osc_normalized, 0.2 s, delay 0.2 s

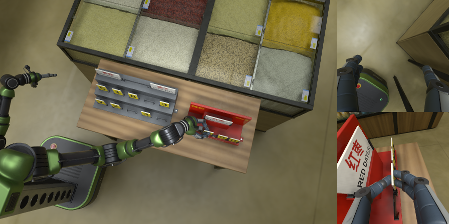R 442 -869 909, 7 -75 -66, -100 -3 -8, 0, tips 0 -7 144, 12 7 146, -12 8 146. L 530 159 661, 28 -1 -96, 59 -78 18, 126, tips 0 75 145, 12 -74 147, -12 -74 147. Base. Camera 191 -761 2210, 22 8 -97, 27 -96 -1

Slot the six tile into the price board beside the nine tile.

[0.002, 0.000, -0.026, -0.008, -0.025, 0.048, 1.00, 0.000, 0.000, 0.000, 0.000, 0.000, 0.000, 0.000, 0.000, 0.000, 0.000, 0.000, 0.000, 0.000, 0.000, 0.000, -1.00, 0.000, 0.000, 0.000, 0.000, 0.000, 0.000, 0.000, 0.000, 0.000, 0.000, 0.000, 0.000]
